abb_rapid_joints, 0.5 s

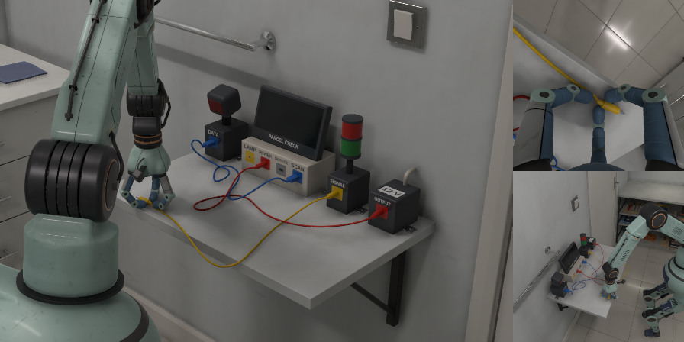R joints -24 41 100 -7 31 -52, 438 208 780, -1 0 -100, 15 99 -1, 19, tips 0 -17 131, 16 9 132, -15 9 132. Torso joints 250. Base. Camera -916 -807 1666, 79 44 -43, 49 -87 1
MoveAbsJ [-23.8,40.9,100.2,-7.1,31.4,-51.8], vmax, fine, tool0;
g_MoveTo 19.4;
Set_thumb [0.0,-17.2,131.1];
Set_index [15.5,9.1,132.4];
Set_middle [-15.4,9.2,132.2];
Set_torso [250.0];
Set_base [0.0,0.0,0.0];

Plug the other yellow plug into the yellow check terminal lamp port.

MoveAbsJ [-23.8,41.1,100.1,-7.0,31.2,-51.8], vmax, fine, tool0;
g_MoveTo 13.8;
Set_thumb [0.0,-18.1,132.1];
Set_index [10.1,5.8,132.5];
Set_middle [-12.5,7.0,132.3];
